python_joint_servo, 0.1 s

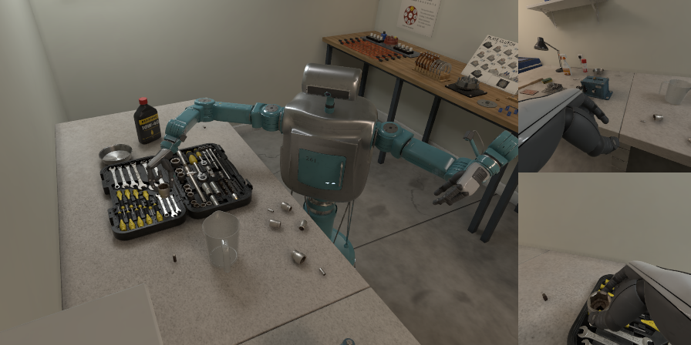R joints 93 88 -70 99 75 -49 75, 587 -496 996, 45 46 -76, 70 -71 -1, 23, tips 15 20 124, 15 71 125, 7 45 63. L joints 86 62 -16 81 97 -101 27, 519 394 1143, -6 -61 -79, -100 9 0, 17, tips 15 -24 124, 15 -70 126, 7 -43 74. Torso joints 192. Base. Camera 1476 184 1807, -77 -27 -57, -34 94 1
right.servo_j([1.624, 1.542, -1.228, 1.726, 1.314, -0.856, 1.304])
right.gripper.move(0.023)
right.move_thumb(0.015, 0.020, 0.124)
right.move_index(0.015, 0.071, 0.125)
right.move_middle(0.007, 0.045, 0.063)
left.servo_j([1.503, 1.086, -0.280, 1.407, 1.686, -1.766, 0.468])
left.gripper.move(0.017)
left.move_thumb(0.015, -0.024, 0.124)
left.move_index(0.015, -0.070, 0.126)
left.move_middle(0.007, -0.043, 0.074)
torso.move(0.192)
base.move(0.000, 0.000, 0.000)

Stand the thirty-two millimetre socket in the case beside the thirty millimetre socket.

right.servo_j([1.625, 1.541, -1.226, 1.724, 1.319, -0.857, 1.300])
right.gripper.move(0.008)
right.move_thumb(0.017, 0.042, 0.119)
right.move_index(0.018, 0.051, 0.119)
left.servo_j([1.502, 1.087, -0.279, 1.410, 1.687, -1.766, 0.469])
left.gripper.move(0.016)
left.move_thumb(0.015, -0.025, 0.124)
left.move_index(0.015, -0.069, 0.126)
base.move(0.000, 0.000, -0.001)
